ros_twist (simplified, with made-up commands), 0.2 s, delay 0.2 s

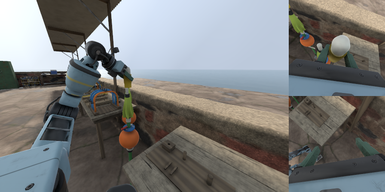R 524 -290 492, 36 46 -81, 86 -50 10, 110. L 391 603 535, 76 23 -61, 28 -96 0, 43. Base. Head 58 16. Camera 174 79 589, 51 82 -27, 85 -53 0

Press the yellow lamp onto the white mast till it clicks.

right_twist: {linear: {x: 0.000, y: 0.000, z: 0.000}, angular: {x: 0.00, y: 0.00, z: 0.00}}
right_gripper: {position: 0.110}
left_twist: {linear: {x: 0.050, y: 0.158, z: -0.010}, angular: {x: 0.00, y: 0.00, z: 0.00}}
left_gripper: {position: 0.033}
cmd_vel: {linear: {x: 0.000, y: 0.000}, angular: {z: 0.00}}
head: {pan: 0.00, tilt: 0.00}
